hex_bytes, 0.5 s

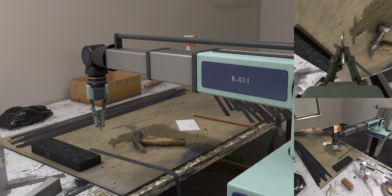R -174 405 1316, 0 100 -1, 98 0 18, 7. Camera 493, -1 24 97, 100 3 0

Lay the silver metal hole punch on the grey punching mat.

B75725A82800800800FFF
